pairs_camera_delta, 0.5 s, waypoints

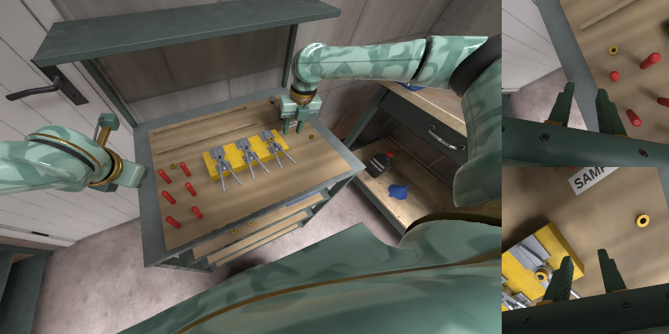R 139 -125 566, 0 56 83, 99 -9 7, 34. L -295 12 425, -21 10 97, 93 34 16, 30. Base. Camera 482, 0 -56 -83

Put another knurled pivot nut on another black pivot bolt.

R: position x=+48 y=-6 z=+22 rotation rx=+0.2 ry=-18.3 rz=-27.2 | L: position x=+0 y=+0 z=+0
